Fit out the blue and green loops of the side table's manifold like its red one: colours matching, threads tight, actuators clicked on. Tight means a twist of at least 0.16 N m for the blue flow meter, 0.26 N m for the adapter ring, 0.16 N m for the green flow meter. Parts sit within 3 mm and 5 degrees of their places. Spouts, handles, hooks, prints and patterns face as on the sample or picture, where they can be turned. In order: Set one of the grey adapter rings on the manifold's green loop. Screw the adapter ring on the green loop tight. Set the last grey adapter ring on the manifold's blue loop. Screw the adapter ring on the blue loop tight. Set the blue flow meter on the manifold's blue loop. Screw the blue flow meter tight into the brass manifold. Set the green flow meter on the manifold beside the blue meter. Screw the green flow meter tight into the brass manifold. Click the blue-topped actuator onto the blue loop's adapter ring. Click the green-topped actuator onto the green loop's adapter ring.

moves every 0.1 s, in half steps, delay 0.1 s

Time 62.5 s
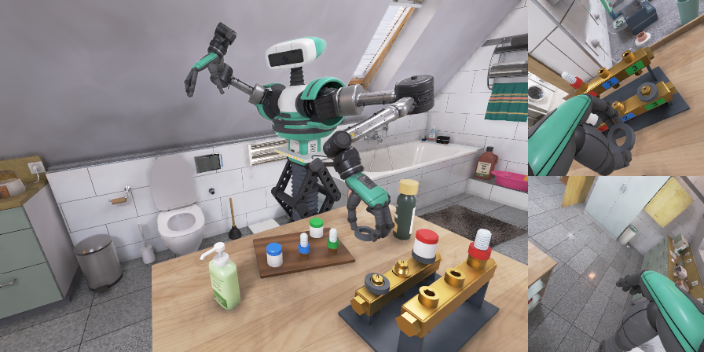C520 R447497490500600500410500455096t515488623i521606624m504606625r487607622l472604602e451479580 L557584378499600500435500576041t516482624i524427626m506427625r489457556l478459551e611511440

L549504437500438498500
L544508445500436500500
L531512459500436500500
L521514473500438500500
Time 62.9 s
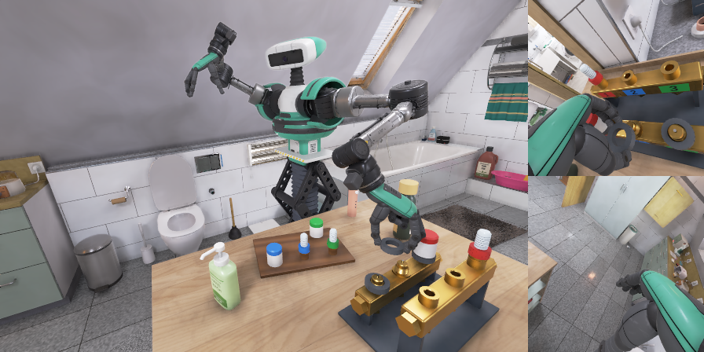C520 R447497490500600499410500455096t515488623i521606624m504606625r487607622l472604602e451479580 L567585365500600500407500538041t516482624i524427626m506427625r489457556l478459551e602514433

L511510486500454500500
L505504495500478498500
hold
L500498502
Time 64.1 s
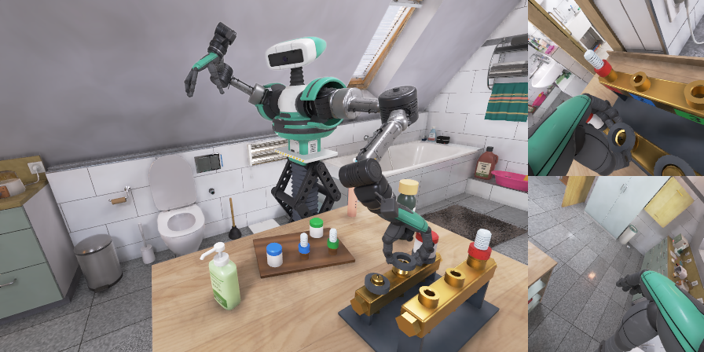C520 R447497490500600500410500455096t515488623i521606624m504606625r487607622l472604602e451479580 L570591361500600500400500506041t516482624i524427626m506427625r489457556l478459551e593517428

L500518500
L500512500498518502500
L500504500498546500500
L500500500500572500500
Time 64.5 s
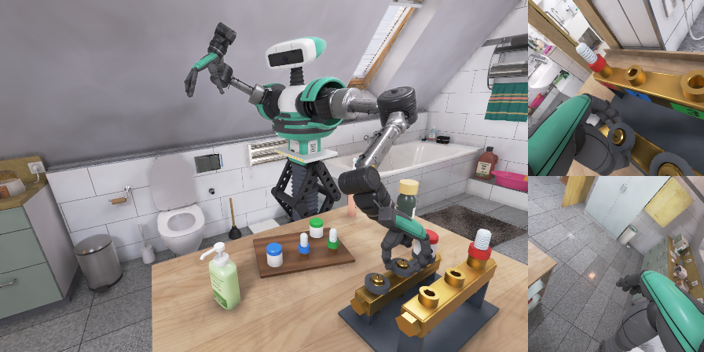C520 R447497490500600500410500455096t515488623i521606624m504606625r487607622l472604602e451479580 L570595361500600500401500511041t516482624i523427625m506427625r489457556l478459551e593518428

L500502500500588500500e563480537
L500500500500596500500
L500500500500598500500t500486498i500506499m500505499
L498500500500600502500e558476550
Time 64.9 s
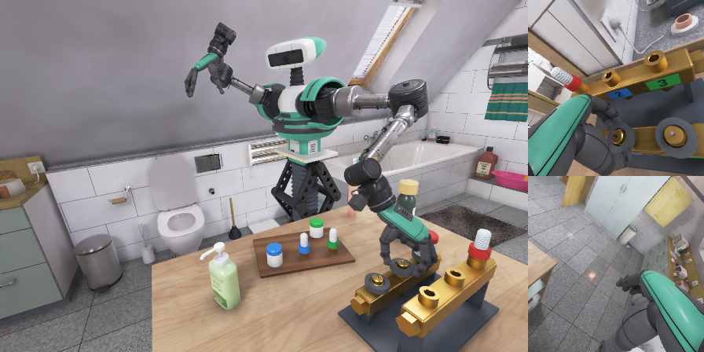C520 R447497491500600500410500455096t515488623i521606624m504606625r487607622l472604602e451479580 L570595361500600500424500565041t516482624i523427626m506427625r489457556l478459551e605513435

L498500500498600502500
L498500500498598502500
L500500502500596500500
L500500500500586500500t499488498
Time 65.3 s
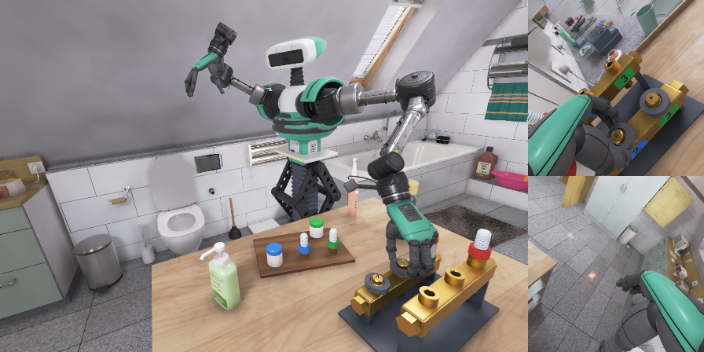C520 R447497491500600500410500455096t515488623i521606624m504606625r487607622l472604602e451479580 L570595361500600500486500599041t516482624i524427626m506426625r489457556l478459551e615508444

L500500500498568502500
L500500500498554502500t499490498
L502498500498548500500t500490498i499506499
L502498498498550500500e518546511
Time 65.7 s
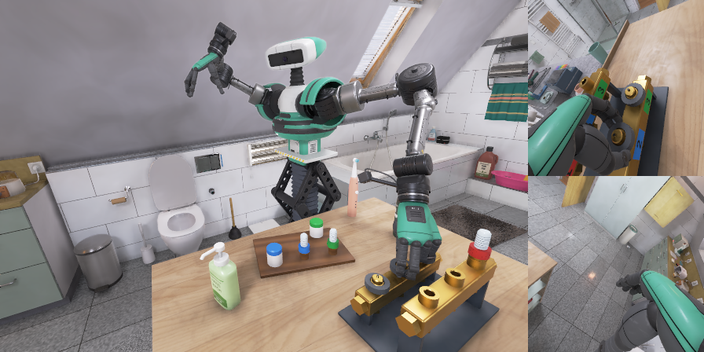C520 R447497490500600500410500455096t515488623i521606624m504606625r487607622l472604602e451479580 L570595361500600500538500593041t515482624i524426626m506426625r489457556l478459551e615504446

L502498498500556500500t500488498i499507499
L500498500500560500500t499486498
L500498502500566500500i499508499m500506499
L500498500500580500500
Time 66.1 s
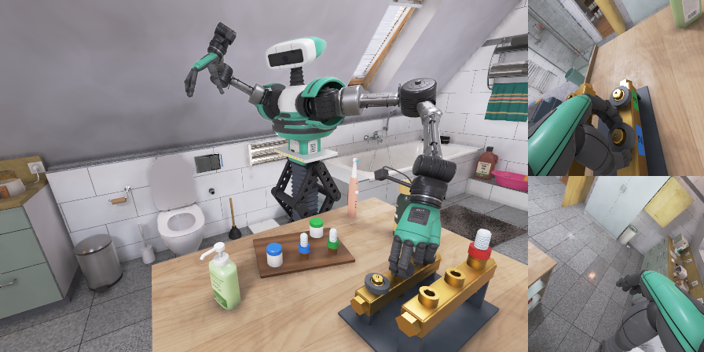C520 R447497491500600500410500455096t515488623i521606624m504606625r487607622l472604602e451479580 L570596362500600500570500571041t516482624i524426626m506427625r489457556l478459551e618515448

L500498500500590498500t499488498i499507499
L500498500498586498500t499490498m500506498
L500498500500568500500t499491499i499506499m500505499
L500498500500538500500t498492499i499505499m500504499
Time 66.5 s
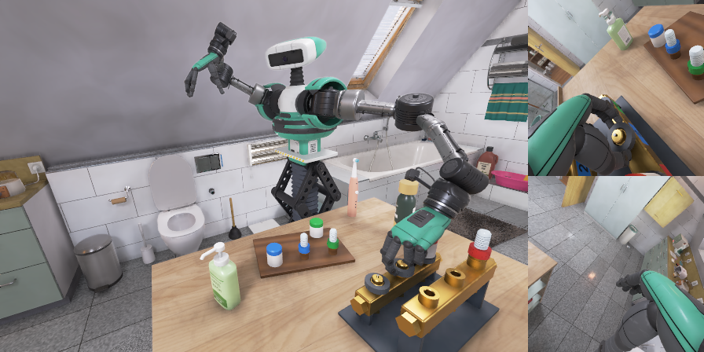C520 R447497490500600499410500455096t515488623i521606624m504606625r487607622l472604602e451479580 L569596362500600500598500519041t516482624i524426626m506426626r489457556l478459551e611524441

Lt498492499
Ll501500501
hold
Lt499494499i499503499m500503499
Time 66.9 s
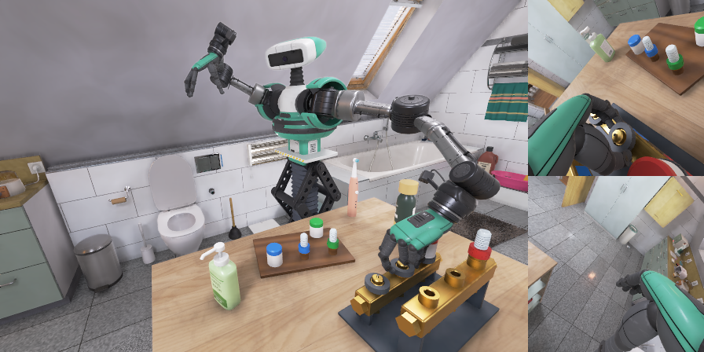C520 R447497491500600500410500455096t515488623i521606624m504606625r487607622l472604602e451479580 L569596362500600500600500503041t516482625i524426626m506426626r489457556l478459551e607524437

Lt500499500i500501500m500501500l500500499
Lt500501500i500499500m500499500
Lt500502500i500499500m500498500
Lt500502500i500498500m500498500
Lt500503500i500497500m500497500
Lt500503500i500495500m500495500r500501502l500501501
Lt499502500i500496500r500502506l501502505
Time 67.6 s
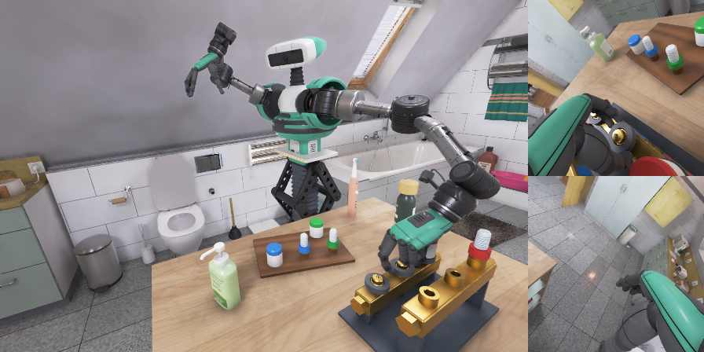C520 R447497490500600500410500455096t515488623i521606624m504606625r487607622l472604602e451479580 L569595362500600500600500503047t516485625i524423626m506424626r489457556l478459550e607524437

Li500498500r500501504l501501504
Lt499500500r501503504l501501506
Lr501502504
Lr500501505l501501504
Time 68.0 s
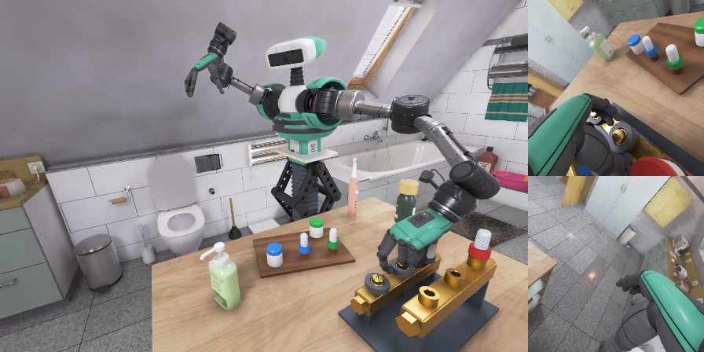C520 R447497490500600500410500455096t515488623i521606624m504606625r487607622l472604602e451479580 L569595362500600500600500503053t516487625i524420626m506419626r490459561l478460555e607524437

L500498500500492500500m500501500
L502500502500468500500
L502500502500440500500
L504496503500418500500
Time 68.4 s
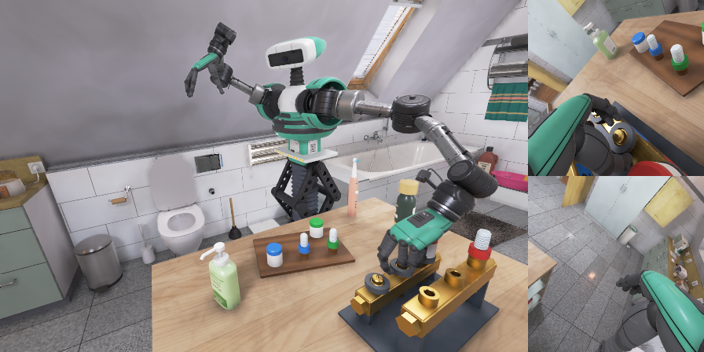C520 R447497490500600500410500455096t515488623i521606624m504606625r487607622l472604602e451479580 L569596362500600500599500513052t515487625i524420626m506420626r490460566l479461559e609524439

L502492500500410502500
L500494500500418502500
L498498500500432502500
L498500500500438502500e494436499
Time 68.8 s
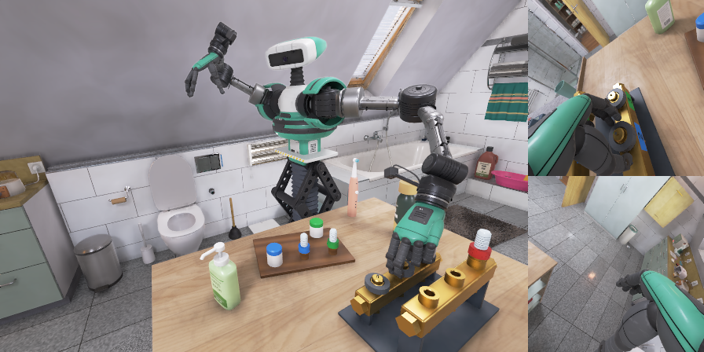C520 R447497491500600500410500455096t515488623i521606624m504606625r487607622l472604602e451479580 L570595362501600500575499567052t515487625i524420626m506420626r490460566l479461559e618516448

L498500500502442502500
L496498499502448502500e478446486
L498500502502450500500e485470491
L500498500502448500500
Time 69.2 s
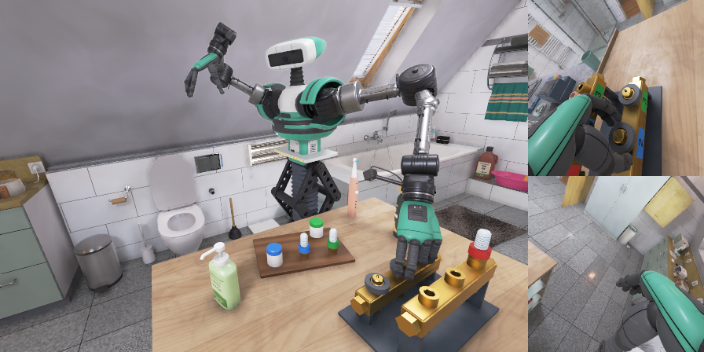C520 R447497490500600500410500455096t515488623i521606624m504606625r487607622l472604602e451479580 L570595361500600500541500591052t515487625i524420626m506420626r490460566l479461559e616503446

L500500500500436500500
L500500498500420500500
L500500498500410500500e486530477
L500500498500404500500
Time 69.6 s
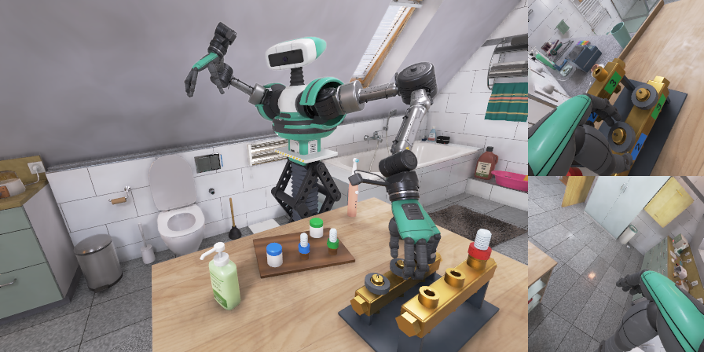C520 R447497491500600500410500455096t515488623i521606624m504606625r487607622l472604602e451479580 L570595362500600501496499600052t515487625i524420626m506420626r490460566l479461559e614504445

L500500498500400500500
L500502500500400498500
L500502502502400498500
L500502502502400500500
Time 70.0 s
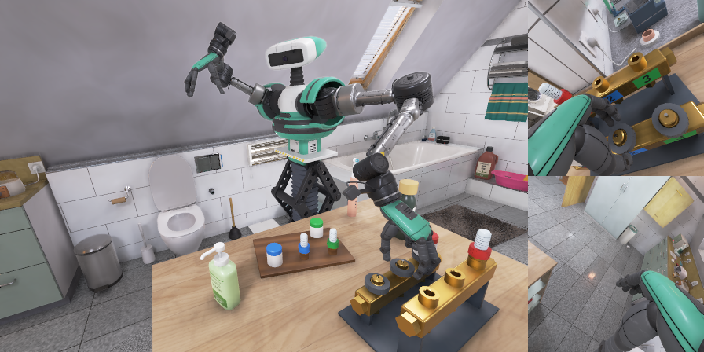C520 R447497490500600500410500455096t515488623i521606624m504606625r487607622l472604602e451479580 L570594361500600499432500573052t515487625i524420626m506420626r490460566l479461559e606510437

L500504502502408500500
L500506502504420501500t500499500i500502500m500502500
L500504502502448500500t500495500i500505500m500506500
L500500502502478498500i500505500
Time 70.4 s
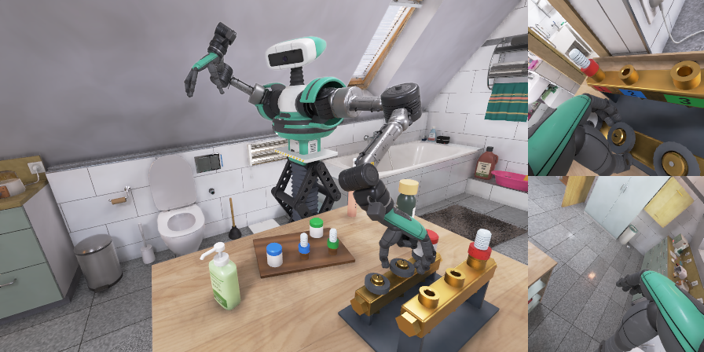C520 R447497490500600500410500455096t515488623i521606624m504606625r487607622l472604602e451479580 L570595361500600499401500516052t515487625i524420626m506421626r490460566l479461559e594517428

Lt500495500i500506500m500506500
L500500500500500500500t499500500i500506500m500502500
L500500500t499499500i500502500m500502499
Lt500494499i499502499m500504498r500500499
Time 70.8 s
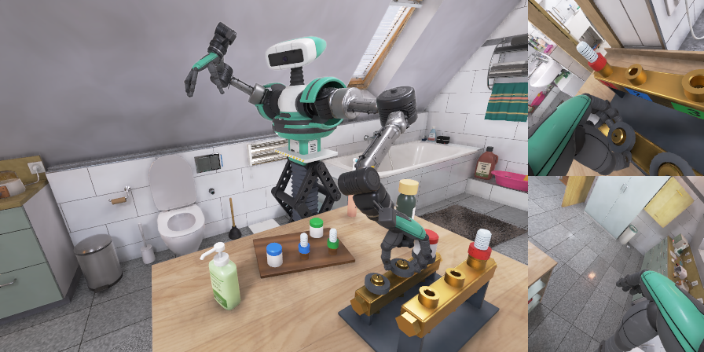C520 R447497490500600500410500455096t515488623i521606624m504606625r487607622l472604602e451479580 L570595361500600500400500506043t515483625i524426626m506426626r490460566l479461559e591518427

Lt501489498i499503499m500505498r500500497l500500498
Li499504499l501500497
L500498500500520500500i500505499m500506499r500500497
L500498500500548500500r500500497l501499497
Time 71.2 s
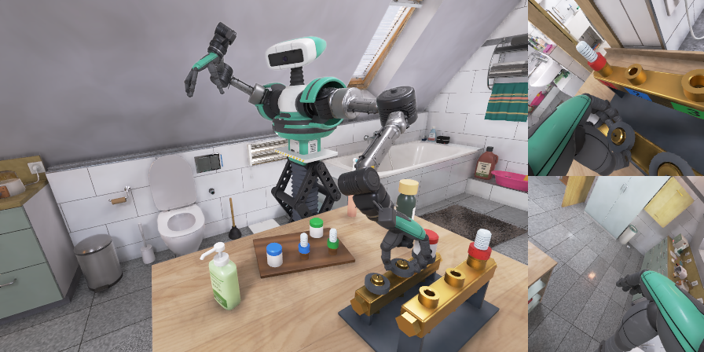C520 R447497490500600500410500455096t515488623i521606624m504606625r487607622l472604602e451479580 L570595361500600500400500508041t516482624i524426625m506426625r490460563l479461557e592518427

L500498500500574500500
L500498500500590500500t500491499r500500497l500500498e563476537
L500498500498598502500r500499497l500500498
L498498500498598502500
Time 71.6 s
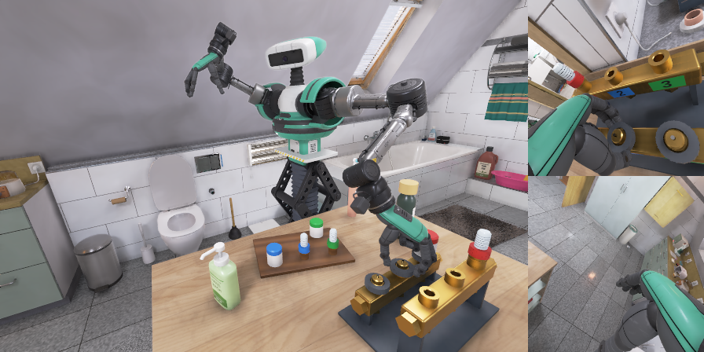C520 R447497490500600500410500455096t515488623i521606624m504606625r487607622l472604602e451479580 L570596361500600500420500559041t516482624i524426625m506427626r490460560l479461554e601513432

L498498502500598500500
L498500502500598500500m500505499r500499498l500499498
L498498502500598502500
L498498502500596502500
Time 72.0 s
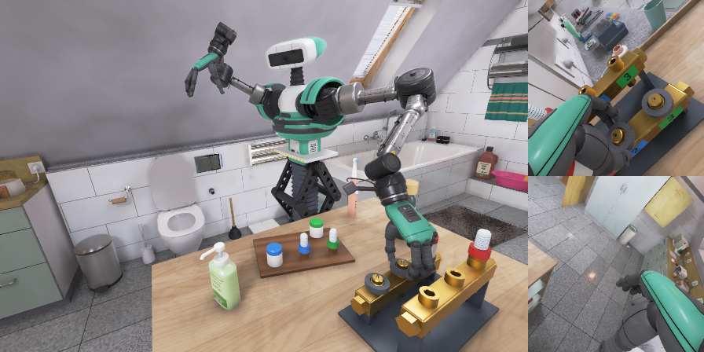C520 R447497490500600500410500455096t515488623i521606624m504606625r487607622l472604602e451479580 L570596361501600501479500598041t516482624i524426625m506426626r490459557l479460552e612507442

L500498502498582502500m500506498r500499499l500499499
L500498502498562502500
L498498500500548502500
L500498500500544500500e511520506
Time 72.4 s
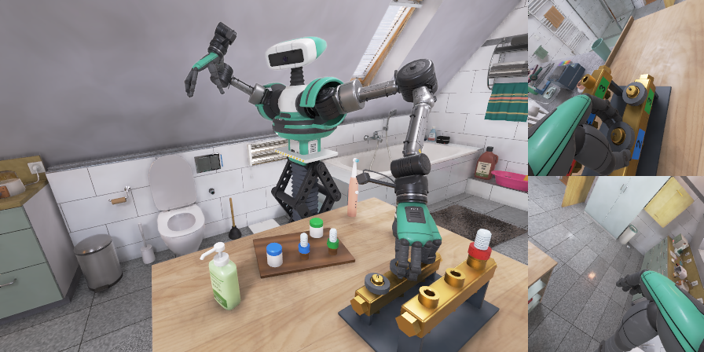C520 R447497490500600500410500455096t515488623i521606624m504606625r487607622l472604602e451479580 L570596361501600500533500594041t516481624i524426625m506426626r490458556l478459551e614501445

L502498500498546500500
L502498500498552500500
L502498500500558500500
L500498502500562500500
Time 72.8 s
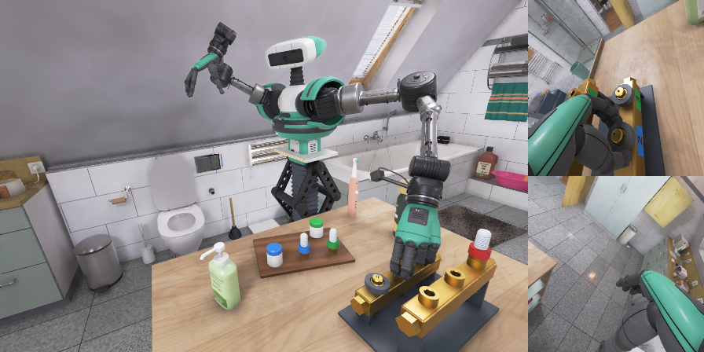C520 R447497490500600500410500456096t515488623i521606624m504606625r487607622l472604602e451479580 L570596362500600500564500577041t516482624i524426625m506426626r490458556l478459551e617509447

L500498502498576500500
L500500502498590498500t499493499m500505499r499499500
L500500502498588500500t500498500i500502500m500502500r500499500
L500498502500576500500t500501500i500499500m500499500r500501500
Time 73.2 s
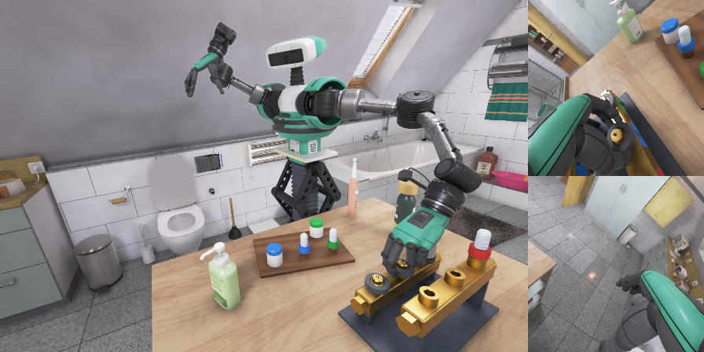C520 R447497490500600500410500456096t515488623i521606624m504606625r487607622l472604602e451479580 L570596362500600500595500530041t516482624i524426625m506426626r490457556l478459551e614522444

L500498502500546500500t500501500i500498500r500501500
L500498502500518498500t500502500i500498500m500498500
Lt500502500i500497500m500497500
L502500500t500504500i500496500m500496500
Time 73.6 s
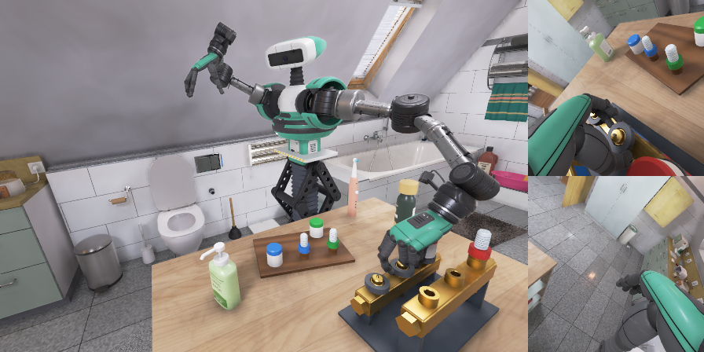C520 R447497490500600500410500455096t515488623i521606624m504606625r487607622l472604602e451479580 L569596362500600500600500503046t517484625i524424625m506424626r490458556l478459551e607523437

L502500500t500503500m500496500r500500501l500500501
Lt499501500r500500503l500501503
Lr500501504
L500500500r500501507l501502506
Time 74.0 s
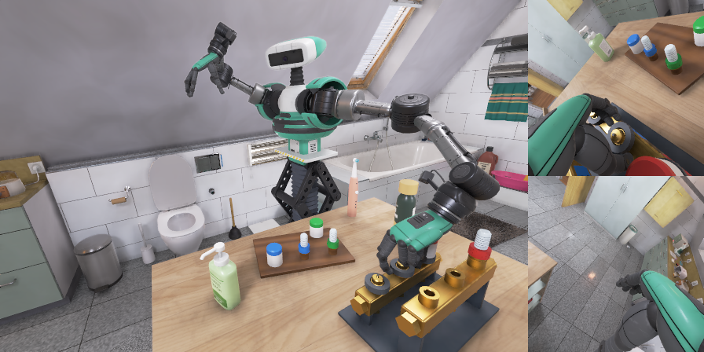C520 R447497490500600500410500455096t515488623i521606624m504606625r487607622l472604602e451479580 L570596362500600500600500503052t516487625i524420625m506420626r490458558l478459553e607523437

L500502500l501500504
Lr500501504l501500502
Li499500500m501500500r500500502l500500502
Lr500500502l500501502
Ll500500502
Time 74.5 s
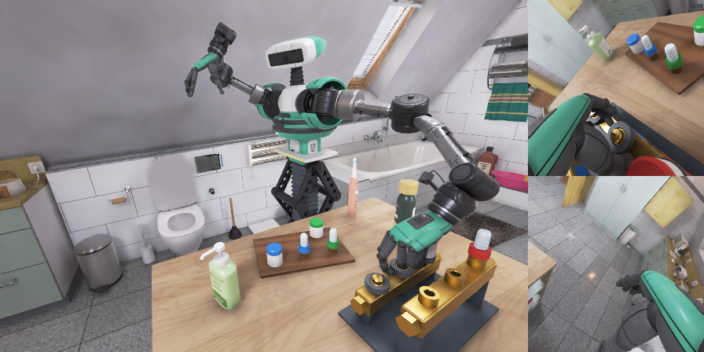C520 R447497490500600500410500455096t515488623i521606624m504606625r487607622l472604602e451479580 L570596362500600500600500503052t516487625i524420625m506420626r490460565l479461558e606523437

L500498500500488500500l500500501
L502496500500462500500
L502494500500434500500
L502494500500414502500
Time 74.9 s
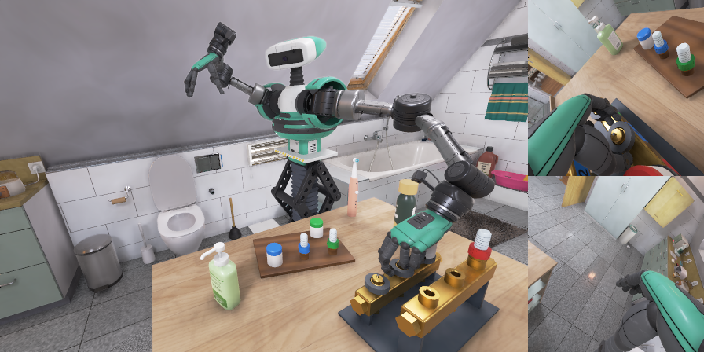C520 R447497490500600500410500455096t515488623i521606624m504606625r487607622l472604602e451479580 L570596362501600501598499521052t516487625i523420625m507420626r490459566l478461559e610523439

L500494502498412502500
L498494502500422502500
L498496500500434502500
L498500498500440502500
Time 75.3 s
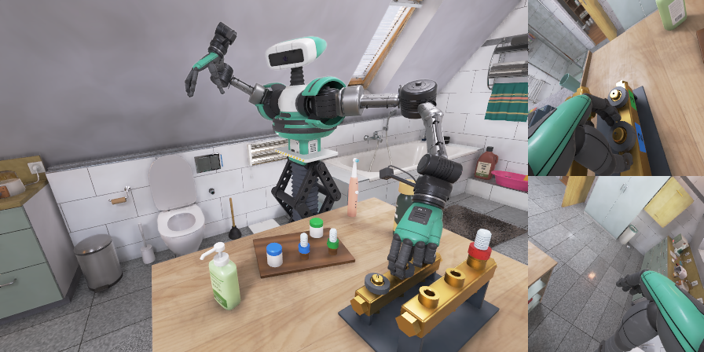C520 R447497491500600500410500455096t515488623i521606624m504606625r487607622l472604602e451479580 L570595362500600500569500573052t516487625i523420625m507420626r490459566l478461559e618515447

L498500500500446502500
L498500502502452502500e470444483
L498500502502454500500e480470488
L500500500502454500500
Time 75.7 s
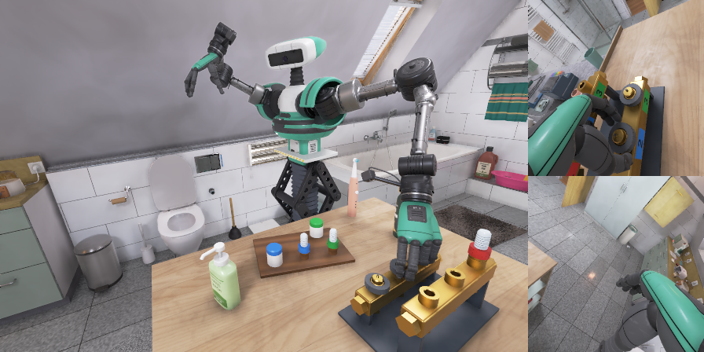C520 R447497490500600500410500455096t515488623i521606624m504606625r487607622l472604602e451479580 L570595361500600500537500593052t516487625i523420625m507420626r490459566l478461559e614500445

L502500500502442500500
L502500500500424500500
L500500498500412500500
L500500498500404500500
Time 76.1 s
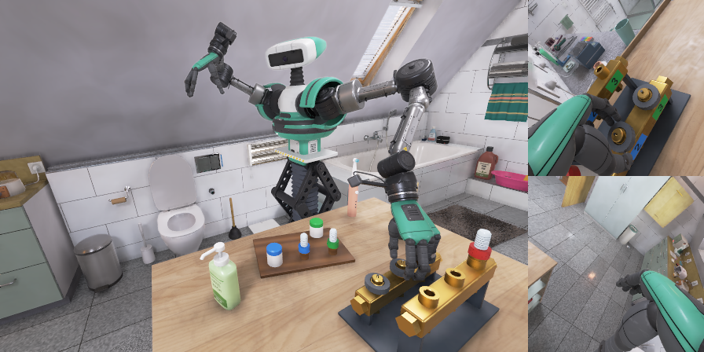C520 R447497491500600500410500455096t515488623i521606624m504606625r487607622l472604602e451479580 L570595362500600500491500600052t516487625i523420625m507420626r490459566l478461559e613501444

L500502498500400500500
L500502500502400498500
L500502500502400498500
L502502502502398498500
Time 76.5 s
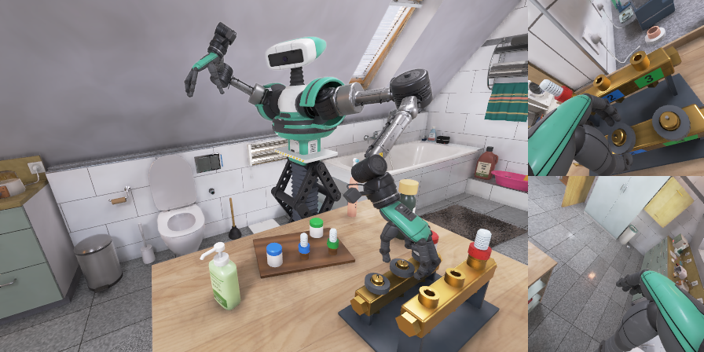C520 R447497490500600500410500455096t515488623i521606624m504606625r487607622l472604602e451479580 L570595361500600499428500570052t516487625i523420625m507420626r490459566l478461559e606508436

L502504502502406500500
L500506502502418500500
L498504502502442500500t499495500i500505500m500506500
L499502504502472498500
